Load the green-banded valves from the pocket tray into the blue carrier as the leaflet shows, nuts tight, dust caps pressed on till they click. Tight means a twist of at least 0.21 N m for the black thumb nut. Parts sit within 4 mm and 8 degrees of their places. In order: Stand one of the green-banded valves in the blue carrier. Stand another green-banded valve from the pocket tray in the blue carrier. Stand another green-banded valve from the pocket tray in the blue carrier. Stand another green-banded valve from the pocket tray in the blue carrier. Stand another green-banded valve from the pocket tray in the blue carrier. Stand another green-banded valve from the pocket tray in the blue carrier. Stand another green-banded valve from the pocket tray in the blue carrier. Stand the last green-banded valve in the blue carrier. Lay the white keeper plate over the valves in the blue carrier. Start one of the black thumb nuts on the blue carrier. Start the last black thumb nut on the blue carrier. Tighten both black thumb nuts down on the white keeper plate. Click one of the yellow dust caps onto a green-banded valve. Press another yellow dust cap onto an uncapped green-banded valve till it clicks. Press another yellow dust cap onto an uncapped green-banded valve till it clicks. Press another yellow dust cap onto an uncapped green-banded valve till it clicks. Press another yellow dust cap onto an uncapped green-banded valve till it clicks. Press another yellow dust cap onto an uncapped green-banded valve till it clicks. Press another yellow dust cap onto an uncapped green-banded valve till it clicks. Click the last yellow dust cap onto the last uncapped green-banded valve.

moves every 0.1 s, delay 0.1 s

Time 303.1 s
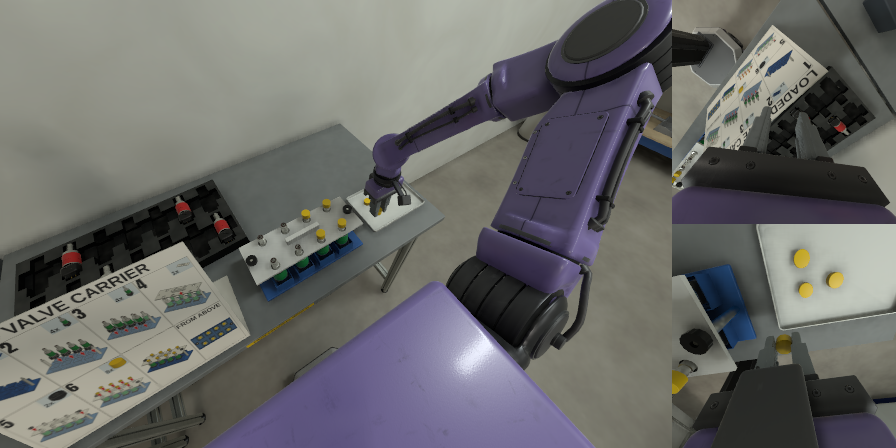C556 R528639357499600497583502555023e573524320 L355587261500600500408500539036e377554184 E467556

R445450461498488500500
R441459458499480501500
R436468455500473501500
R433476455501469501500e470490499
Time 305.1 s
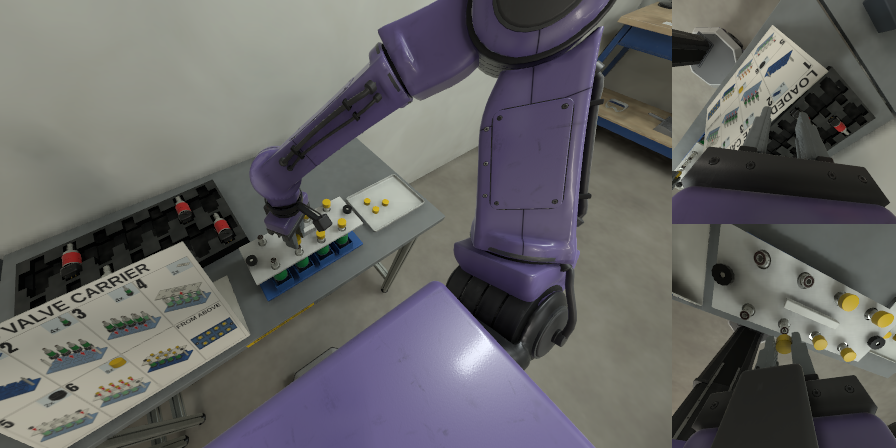C556 R475625322500600500538500593023e538516316 L355587261500600500408500539036e377554184 E467556

R499523500
R499519500
R500515500
R501513500
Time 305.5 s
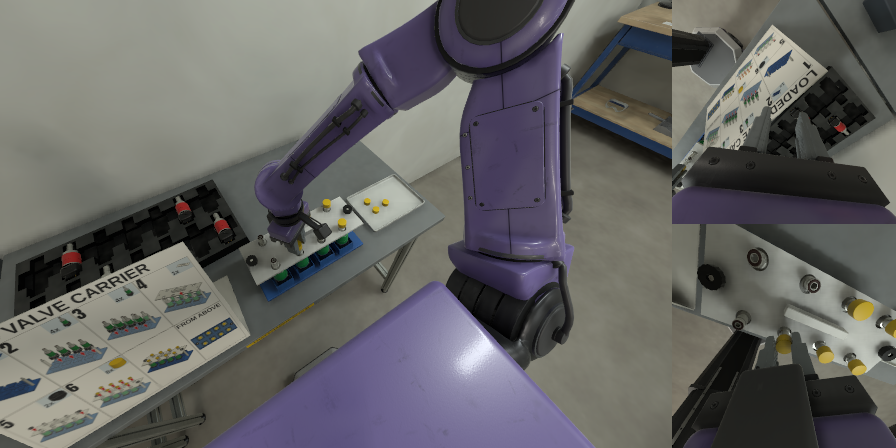C556 R475632322500600500537500593023e534518317 L355587261500600500408500539036e377554184 E467556

R500509500
R500505500
hold
hold
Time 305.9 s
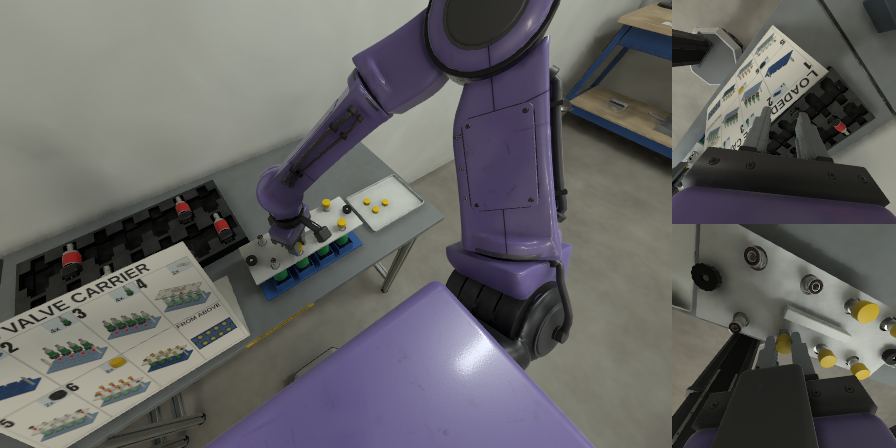C556 R474633323500600500537500593023e532518318 L355587262500600500408500539036e377554184 E467556

hold
R500501500
R500499500
R500498500
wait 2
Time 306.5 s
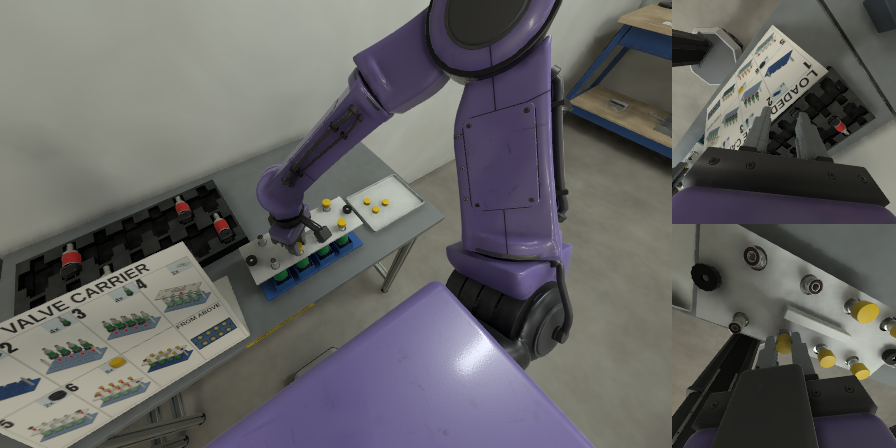C556 R475633322500600500537500593023e533518317 L355587261500600500408500539036e377554183 E467556

hold
hold
R500498500500500500514
R500498500500500500510
hold
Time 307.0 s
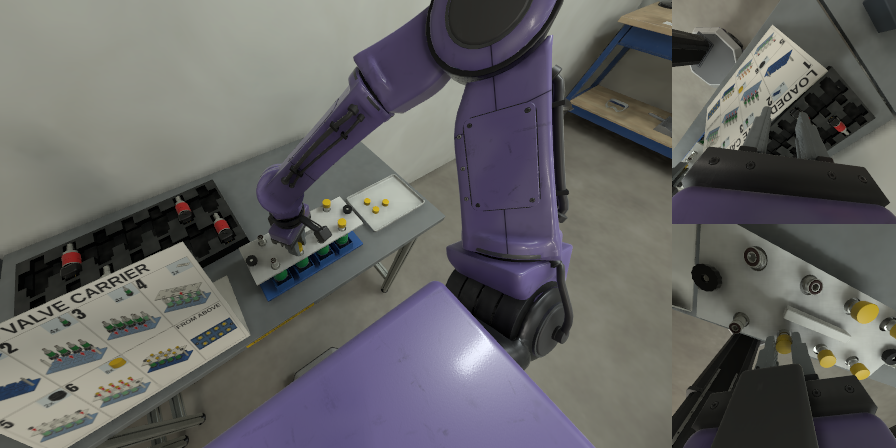C556 R475633322500600500537500593037e533518317 L355587261500600500408500539036e377554184 E467556

hold
R503496502
R506487505500499500500
R517479516499501500500e531496503
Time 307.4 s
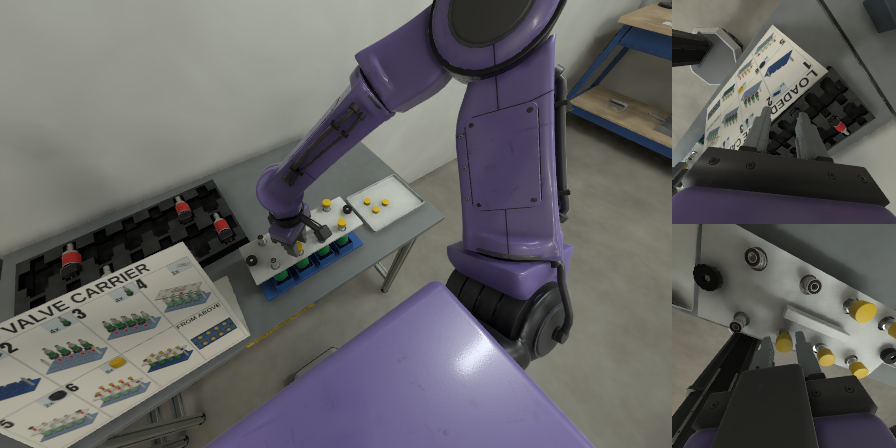C556 R475631323500600500537500593033e535517317 L355587261500600500408500539036e377554184 E467556

R532475530498506500500e546498505
R547478543497512499500e556501506
R558483552497516498500e557504503
R563491555497520498500e553506502
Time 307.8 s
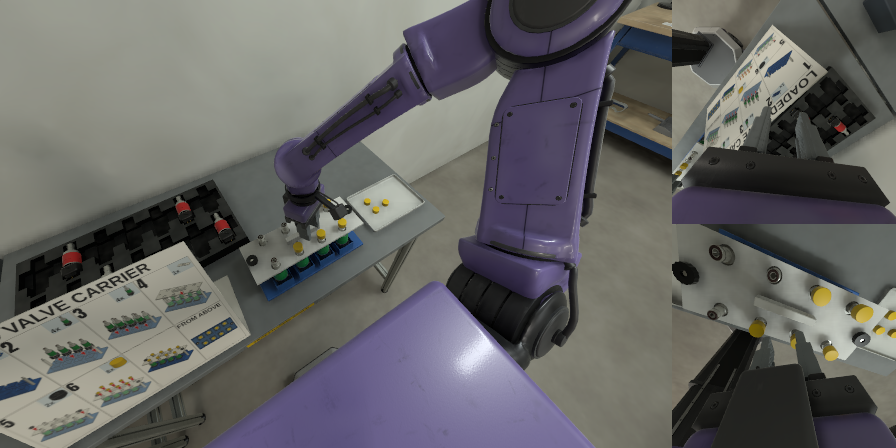C556 R487624334500600497546502589033e551517319 L355587261500600500408500539036e377554184 E467556

R566498555497522497500e547508501
R566507554498524497500e538510502
R566516553499526497500e530513504
R564525553501527498500e523515507
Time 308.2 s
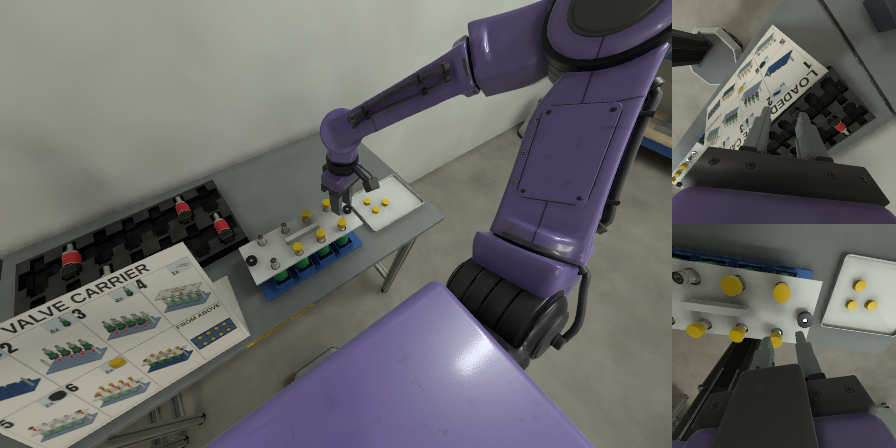C556 R508625352501600494567504574033e565520319 L355587261500600500408500539036e377554184 E467556

R562533553502528498500e517518511
R560540552503529498500e512521515
R557546551503528499500
R553549549504525499500
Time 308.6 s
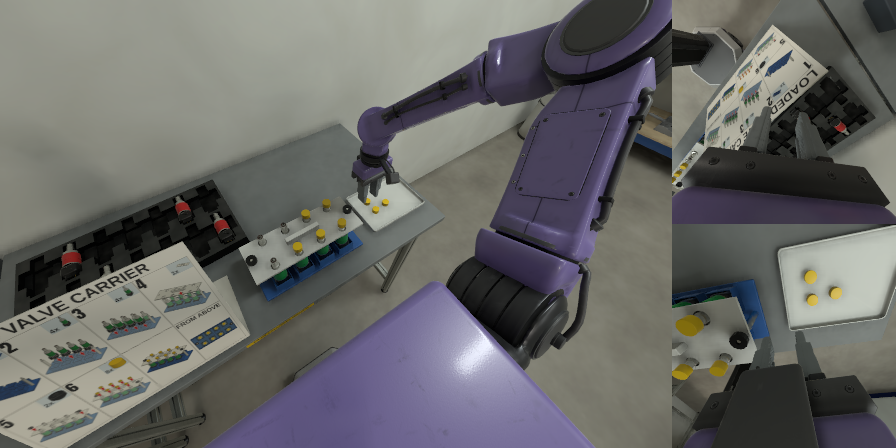C556 R527636368501600495586502550033e570527324 L355587261500600500408500539036e377554184 E467556

R547551546504520500500
R540546540504515500500
R530538532504509500500
R520525522
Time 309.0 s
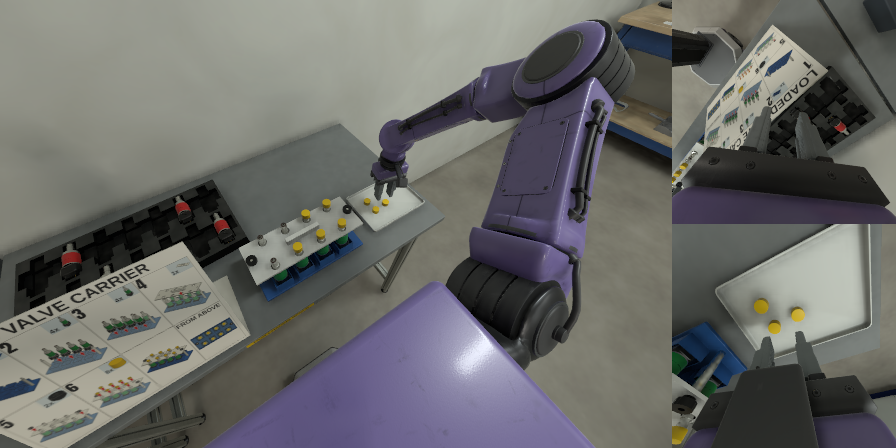C556 R540651381500600498594501533033e571538330 L355587261500600500408500539036e377554183 E467556

R510513512503502500500
R504505505
hold
hold
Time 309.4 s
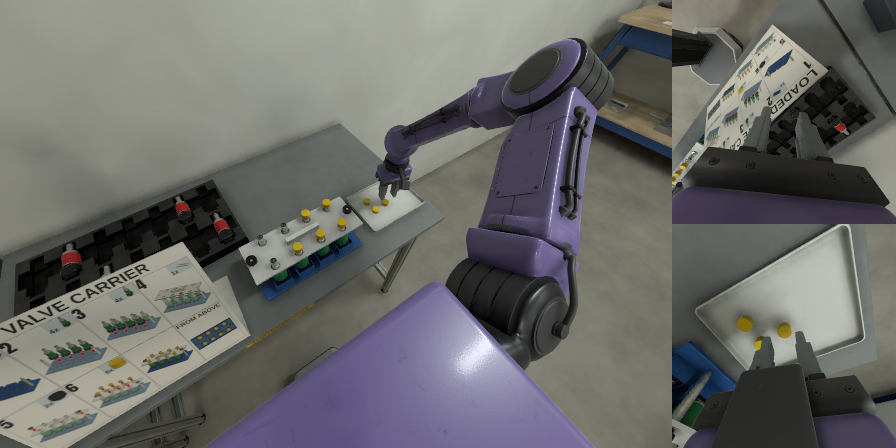C556 R543655385500600500595500531033e571540332 L355587261500600500408500539036e377554184 E467556

hold
R500508501
R500516501e499512506
R500523501
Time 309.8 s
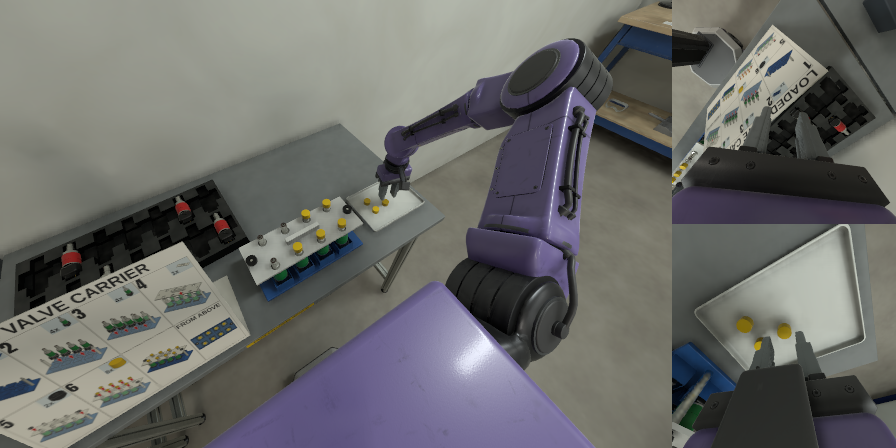C556 R543656385500600500595500531033e571542333 L355587261500600500408500539036e377554184 E467556

R500524500
R500520500500500500500
R500516500
R500510500
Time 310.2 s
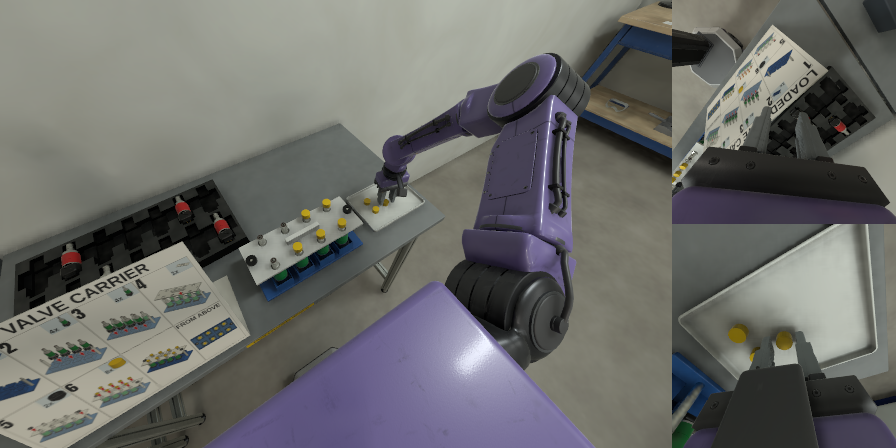C556 R543663385500600500595500531033e570546335 L355587261500600500408500539036e377554183 E467556

R500505500500500500467
hold
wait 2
R500498500
R499489499
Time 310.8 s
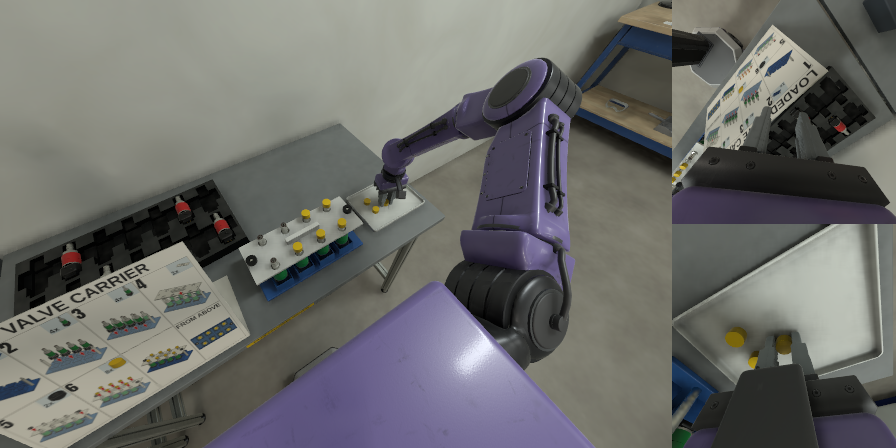C556 R543665385500600500595500531023e569547336 L355587261500600500408500539036e377554184 E467556

R496478498500499500500
R484466492499495500500
R471458485498490500500
R459451478498485500500e494469486
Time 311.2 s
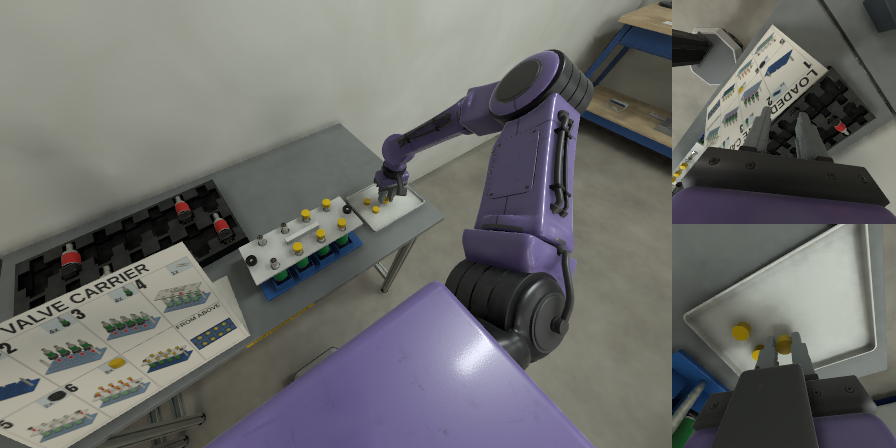C556 R540658384500600500594500534023e569541333 L355587261500600500408500539036e377554184 E467556

R453447473497482500500e494469484
R449446468497480500500e493469483
R446447465497479500500e489471484
R444451463498479500500e486473485
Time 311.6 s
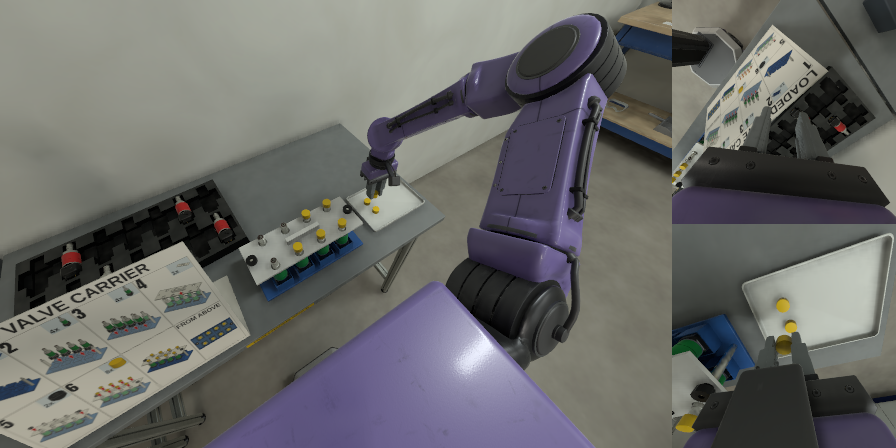C556 R526641375500600498586501551023e567530327 L355587261500600500408500539036e377554184 E467556

R442455462499480500500e482476486
R439461460499482500500e477479488
R436466459500484500500e472481490
R433473458500485501500
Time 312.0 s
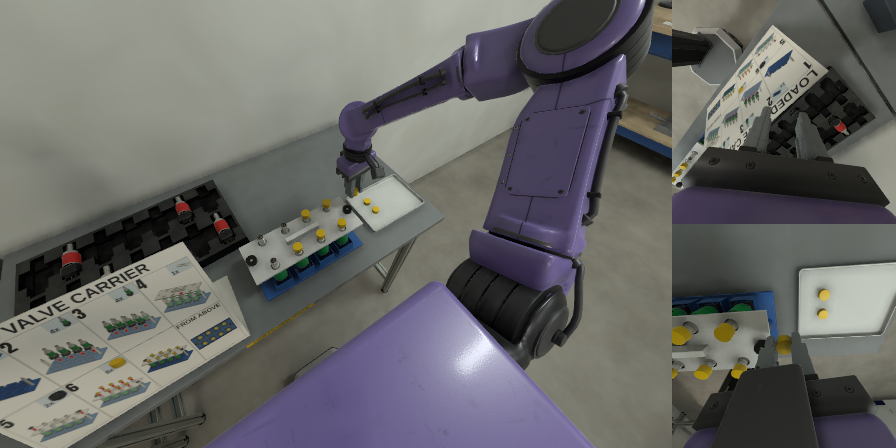C556 R507627363501600497573501568023e560523323 L355587261500600500408500539036e377554184 E467556

R431478459501486501500
R429485459501488501500
R428489460501489501500
R430495462501492501500e450499494
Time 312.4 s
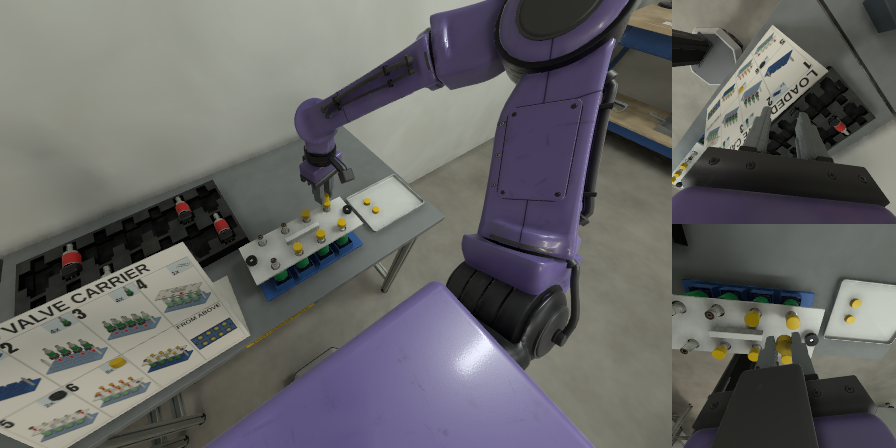C556 R485620350501600499562500578023e546519320 L355587261500600500408500539036e377554184 E467556

R436499467501495501500
R452505475501497502500
R468508484
R484508492
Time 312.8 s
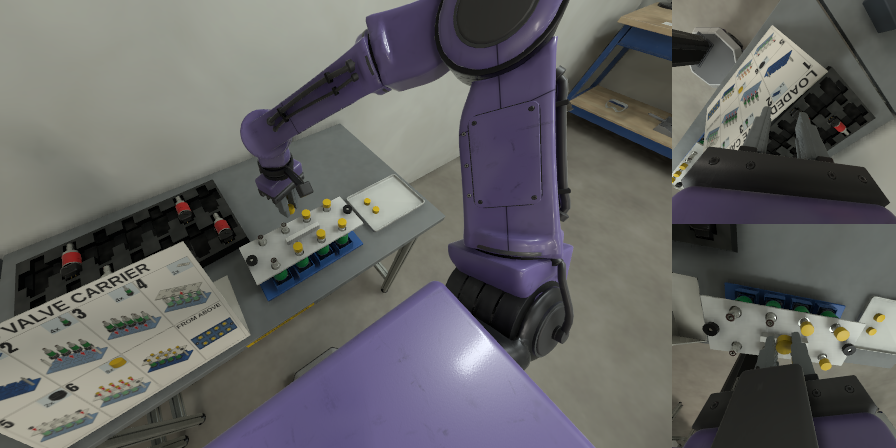C556 R467620340501600500557499582023e533519319 L355587261500600500408500539036e378554184 E467556

R493505496500500501500
R498502499
hold
hold
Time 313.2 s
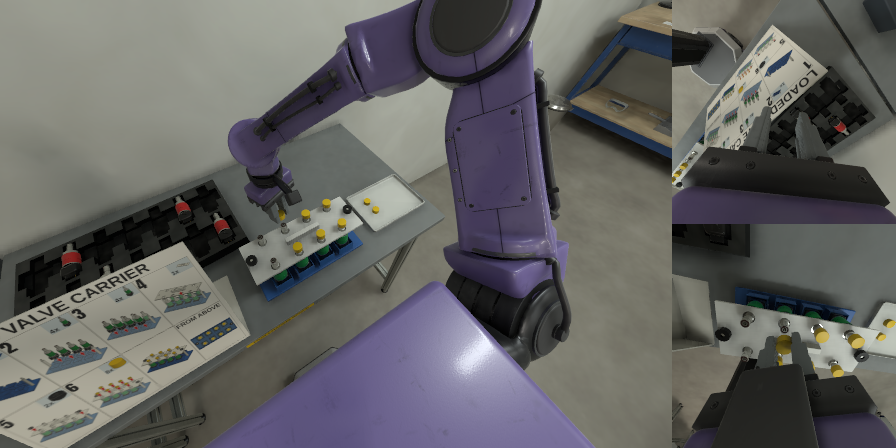C556 R463621339500600500557500582023e531520318 L355587261500600500408500539036e377554184 E467556

R500508500
R500517501
R501524501
R500526501
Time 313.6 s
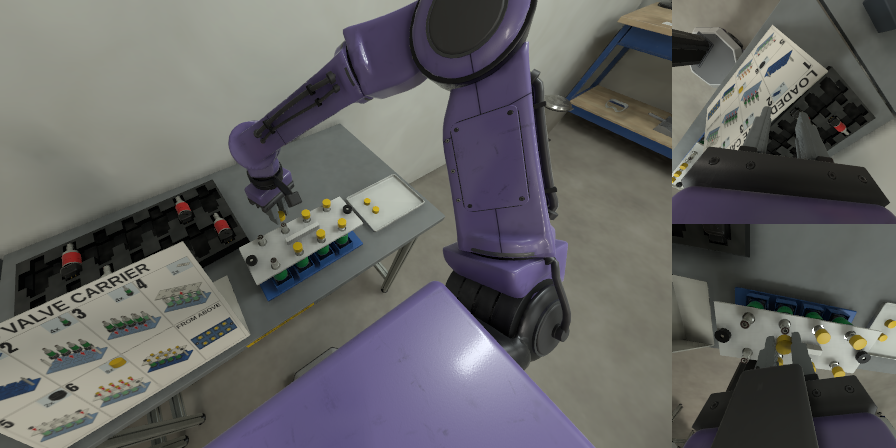C556 R463624339500600500557500582023e529521320 L355587261500600500408500539036e377554184 E467556

R500523501
R500520500
R500516500
R501513500
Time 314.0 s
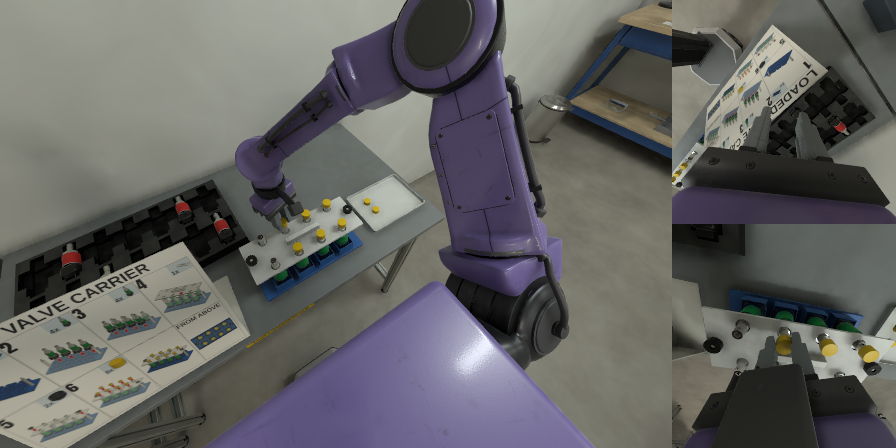C556 R463632339500600500557500582023e526524321 L355587261500600500408500539036e377554184 E467556

R500509500
hold
hold
hold
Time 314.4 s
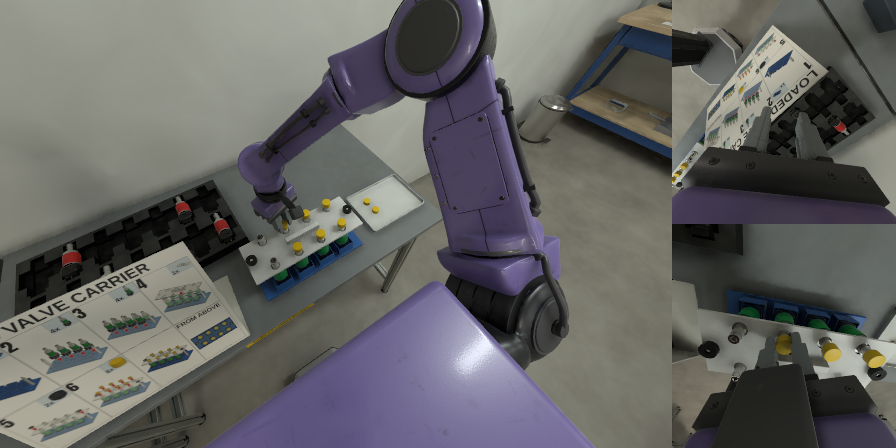C556 R463633340500600501557500582023e525525322 L355587262500600500408500539036e377554184 E467556

hold
R500502500
R500499500
R500498500
hold
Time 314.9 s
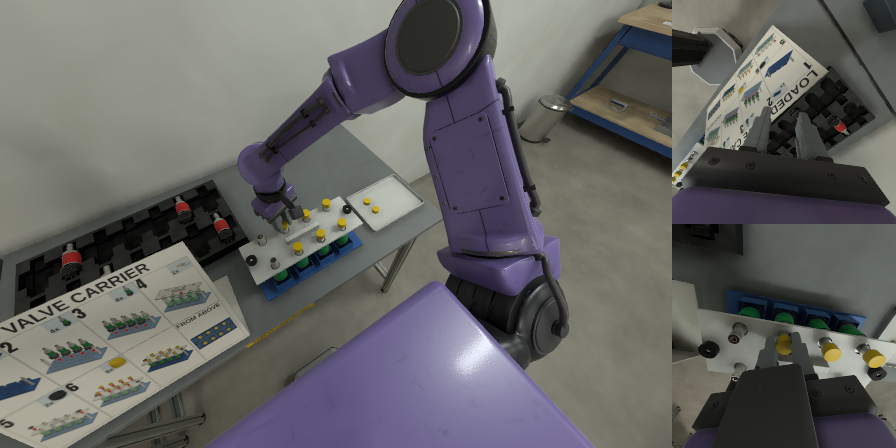C556 R463633339500600500557500582023e526524321 L355587261500600500408500539036e377554184 E467556

hold
hold
R501499500500500500515
R500499500500500500510
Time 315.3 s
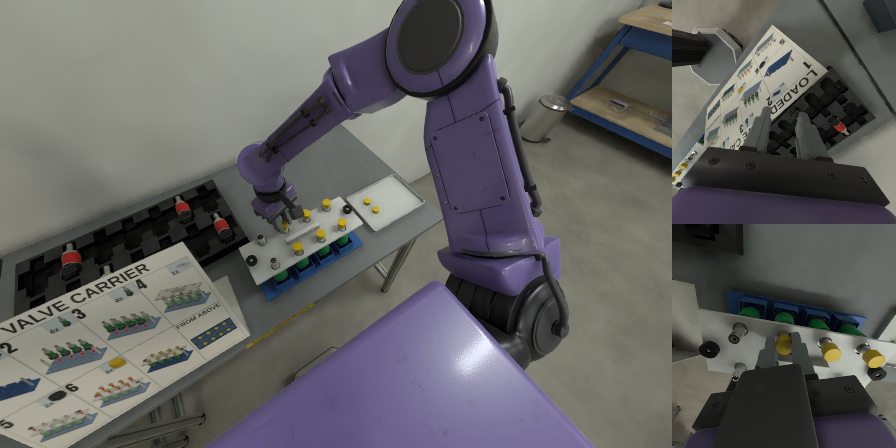C556 R463633339500600500557500582038e526524321 L355587261500600500408500539036e377554184 E467556

R501498500e504501503
R505490503
R513481509498500499500
R530474521496501499500
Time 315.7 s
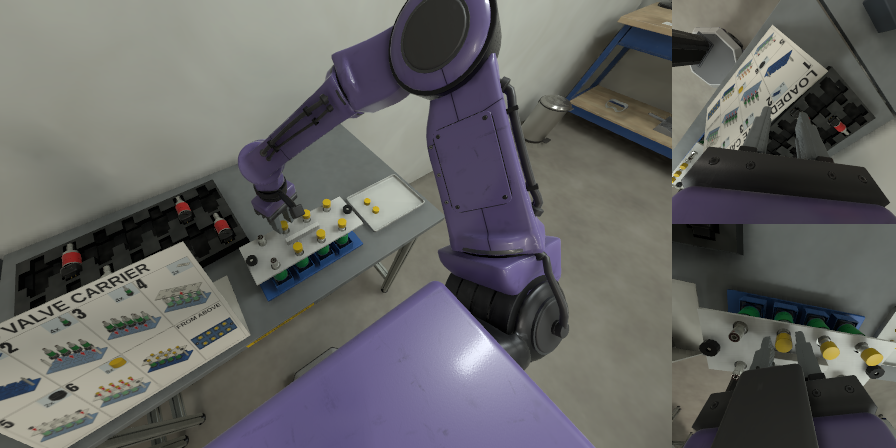C556 R465631340500600500557500582033e529524321 L355587261500600500408500539036e377554184 E467556

R549473532494501498500
R565478540493501498500
R574485543493502498500e562505510
R578497543494506498500e559509509
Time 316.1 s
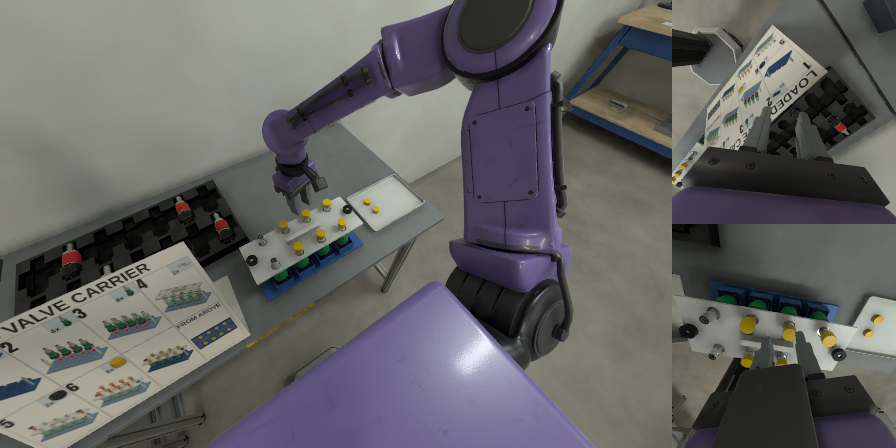C556 R482623351501600493558505581033e545523324 L355587261500600500408500539036e377554184 E467556

R579507542496512498500e554511506
R579521540499517497500e545512504
R576531537502522497500e537513503
R572544534504524498500
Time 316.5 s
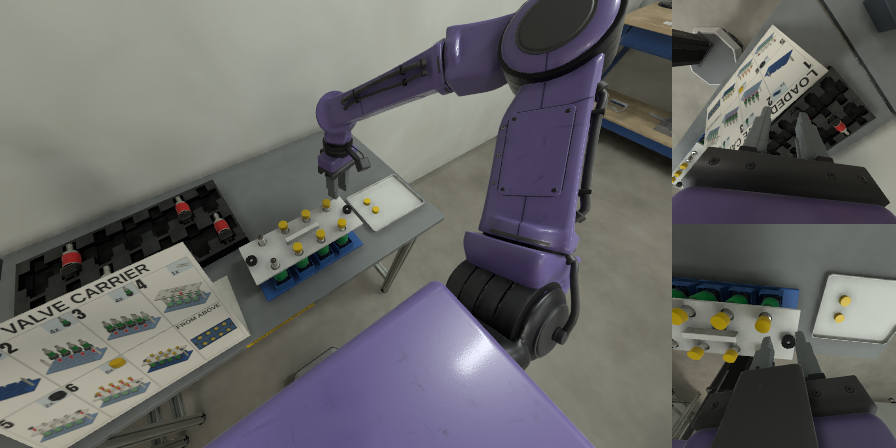C556 R507627364502599490570506571033e561527326 L355587261500600500408500539036e377554184 E467556

R568552531506526498500
R560559527507525499500
R552559523507524500500e510522512
R539551517506518500500e506521512
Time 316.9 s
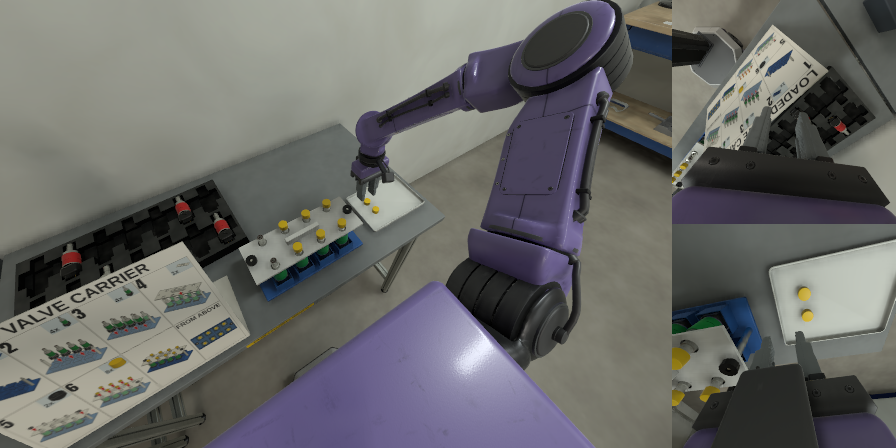C556 R526644374501600496587502549033e567533329 L355587261500600500408500539036e377554184 E467556

R528540511505513500500
R516525506
hold
hold
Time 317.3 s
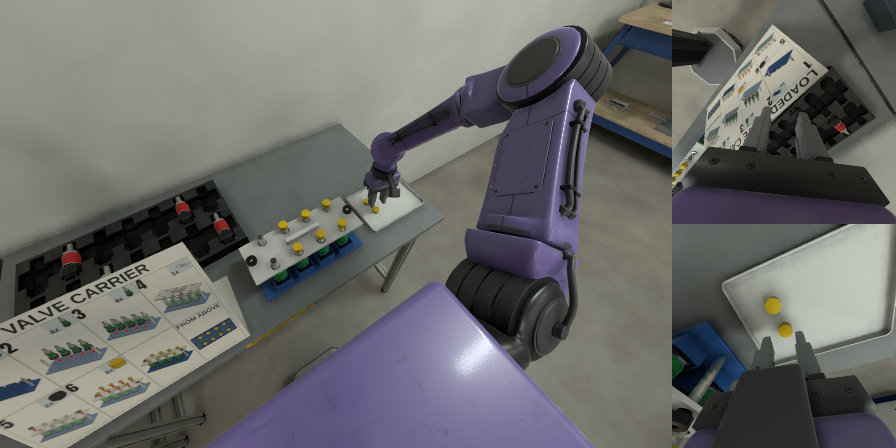C556 R533655376500600500592500539033e568538332 L355587261500600500408500539036e377554183 E467556

hold
hold
hold
R500508500
R500516500
